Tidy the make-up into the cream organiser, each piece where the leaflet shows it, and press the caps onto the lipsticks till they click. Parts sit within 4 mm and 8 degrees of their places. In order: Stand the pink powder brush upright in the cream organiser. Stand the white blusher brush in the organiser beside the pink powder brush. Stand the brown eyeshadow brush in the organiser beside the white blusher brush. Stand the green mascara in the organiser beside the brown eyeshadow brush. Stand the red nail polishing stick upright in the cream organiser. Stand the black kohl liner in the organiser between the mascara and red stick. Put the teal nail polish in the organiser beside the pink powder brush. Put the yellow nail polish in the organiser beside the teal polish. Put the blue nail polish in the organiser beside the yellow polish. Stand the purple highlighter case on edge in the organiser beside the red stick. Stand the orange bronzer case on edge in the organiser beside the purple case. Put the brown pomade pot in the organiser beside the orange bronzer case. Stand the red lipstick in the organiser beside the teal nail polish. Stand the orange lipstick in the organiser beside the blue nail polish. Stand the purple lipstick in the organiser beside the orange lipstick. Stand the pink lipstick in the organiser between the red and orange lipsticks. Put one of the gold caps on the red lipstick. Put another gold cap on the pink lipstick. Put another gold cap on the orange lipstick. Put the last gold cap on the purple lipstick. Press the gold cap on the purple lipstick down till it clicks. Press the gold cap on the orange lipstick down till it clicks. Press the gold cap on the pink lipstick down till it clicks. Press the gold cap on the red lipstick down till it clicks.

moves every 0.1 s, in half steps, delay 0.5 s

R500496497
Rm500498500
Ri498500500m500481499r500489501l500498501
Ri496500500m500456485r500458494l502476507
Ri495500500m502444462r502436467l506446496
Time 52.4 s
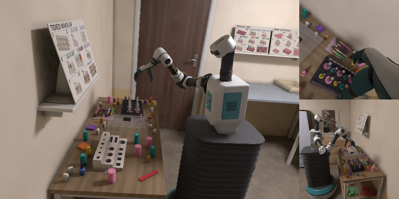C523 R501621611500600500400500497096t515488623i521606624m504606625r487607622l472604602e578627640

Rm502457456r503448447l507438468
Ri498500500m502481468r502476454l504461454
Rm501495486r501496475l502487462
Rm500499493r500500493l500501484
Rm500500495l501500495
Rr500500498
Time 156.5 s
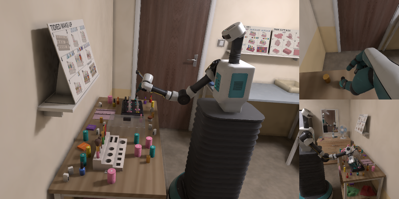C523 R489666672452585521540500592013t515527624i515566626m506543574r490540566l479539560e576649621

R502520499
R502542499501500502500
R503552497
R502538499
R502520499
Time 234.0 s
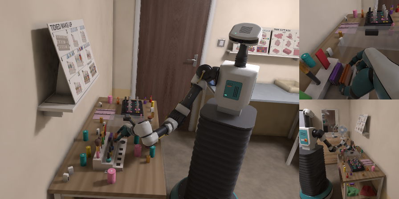C523 R466677511429570500499500600035t515513624i515581625m507545563r490543556l478542551e556657540

R516464500r500500504l500499504
R518446500500498500500r500500502l501499503
R511438504500498497500r500500502l500500502
R504448505500498497500m500500501
R500468503l500500501
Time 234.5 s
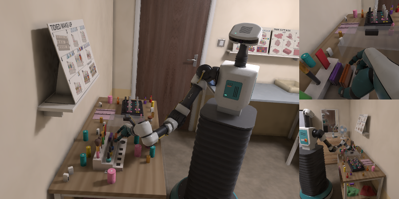C523 R466677511429570500499500600042t515508624i515585625m507544570r490541561l478540555e556657540

Rr500500501
hold
hold
B501501498
B503505492
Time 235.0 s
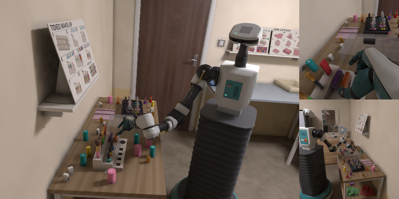C523 R469666511430571499498500600042t515508624i515585625m507544574r490540565l478539559e555656540

B507512483
B512520474
B517526464
B521532455
B524538446
B528543439
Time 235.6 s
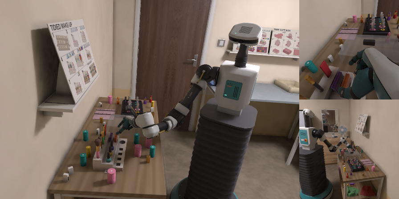C523 R468666513430571500500500600042t515508624i515585625m507544574r490540566l479539560e555656540

B532547432
B534550427
B537554421
B539556419
B541558415
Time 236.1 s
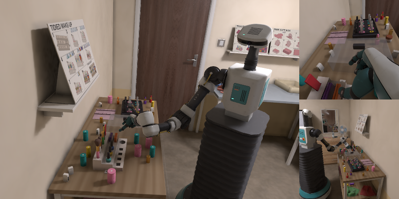C523 R474665524431571512517500598042t515508624i515585625m507544574r490540566l479539560e565656535

B541559414
B540558416
B539558417
B538555419
B537553422
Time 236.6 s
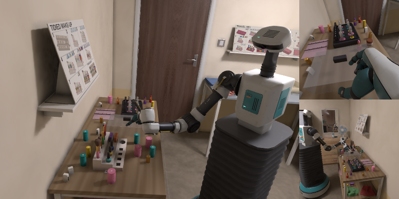C523 R485665537436571529541500591042t515508624i515585625m507544574r490540566l479539560e574656527

B535551426
B531547433
B528542440
B524537447
B521532455
